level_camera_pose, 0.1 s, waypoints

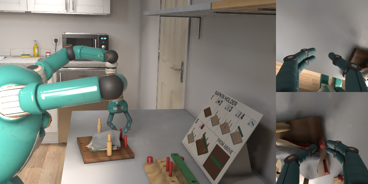R -66 487 1366, 13 99 9, 97 -14 17, 26, tips 0 -23 146, 12 20 146, -12 19 146. L -137 415 1629, -1 100 0, 44 1 -90, 34, tips 0 26 146, 12 -25 147, -12 -25 146. Base. Camera 559, 1 22 98, 100 -3 0
R484622591513599509597486517026t500500500i500500500m500500500 L466604657499600500544501410034t500500500i500500500m500500500 B500500500

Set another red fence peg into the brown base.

R484615591512599509598486517025t500502500i500501500 L466604657500600501543501410035
